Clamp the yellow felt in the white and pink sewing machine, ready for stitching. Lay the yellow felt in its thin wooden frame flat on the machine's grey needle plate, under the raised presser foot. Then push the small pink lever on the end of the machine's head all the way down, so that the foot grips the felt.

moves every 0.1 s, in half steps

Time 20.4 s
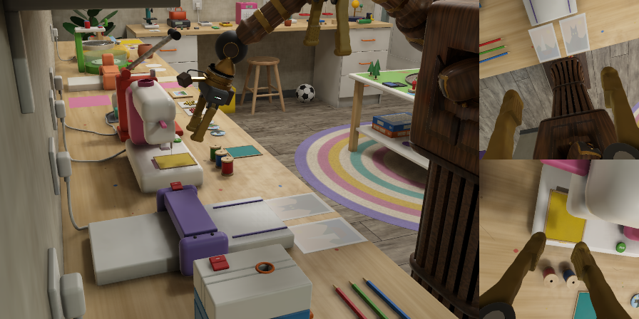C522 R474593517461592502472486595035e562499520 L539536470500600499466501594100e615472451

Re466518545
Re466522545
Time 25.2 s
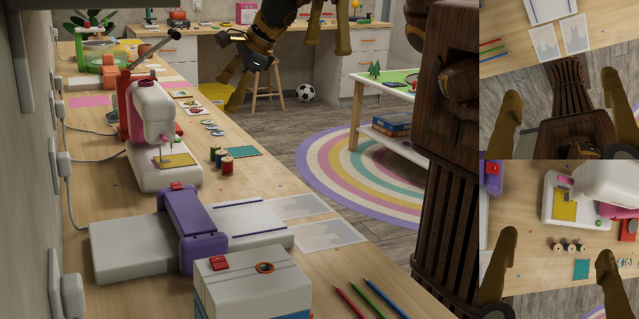C522 R492567506451585519481469593100e583477520 L539536470500600499466501594100e615472451

hold
hold
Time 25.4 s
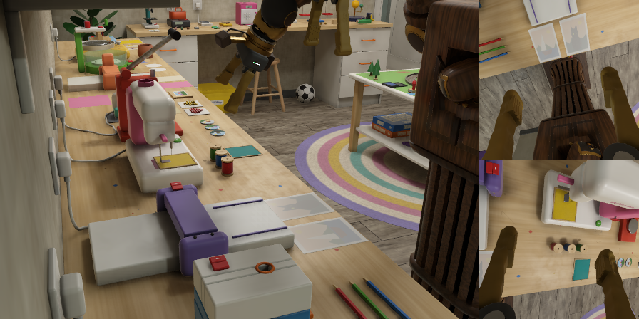C522 R492567506451585519481469593100e583477519 L539536470500600499466501594100e615472451

hold
hold
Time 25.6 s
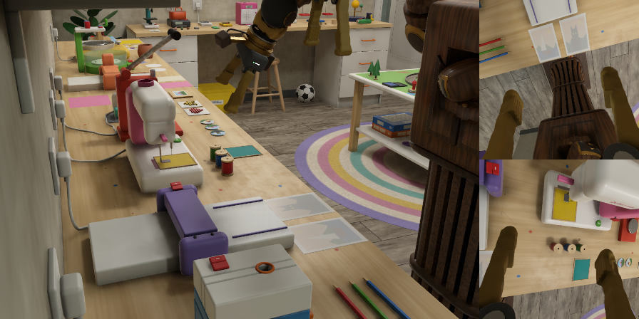C522 R492567506451585519481469593100e583477519 L539536470500600499466501594100e615472451

done
